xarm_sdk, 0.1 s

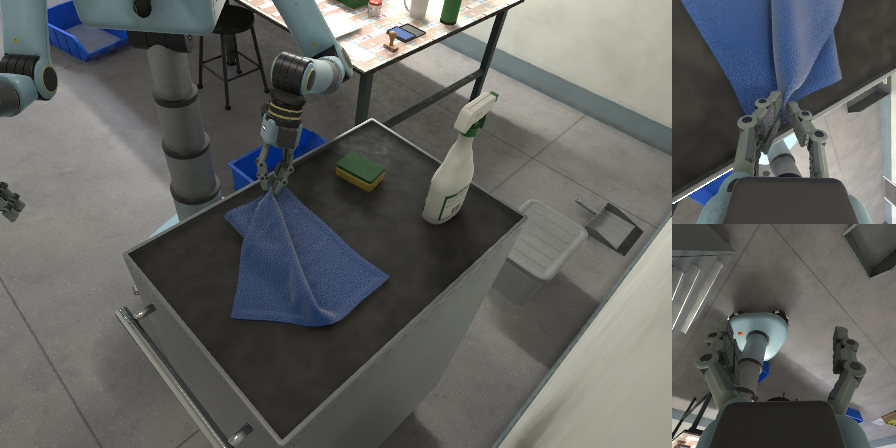R 516 -241 950, 0 0 -100, 0 -100 0, 104. L 442 317 999, 35 -19 -92, 30 -90 30, 5. Camera 1144 423 1665, -67 4 -74, -2 100 7
right.set_servo_cartesian([515.6, -241.0, 949.7, 180.0, 0.0, 0.0])
right.set_gripper_position(850)
left.set_servo_cartesian([442.1, 317.0, 998.6, 161.9, -14.9, 23.3])
left.set_gripper_position(40)

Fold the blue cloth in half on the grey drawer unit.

right.set_servo_cartesian([516.0, -241.3, 949.5, 180.0, 0.0, 0.0])
left.set_servo_cartesian([438.6, 320.5, 991.4, 162.3, -14.8, 23.2])
left.set_gripper_position(295)
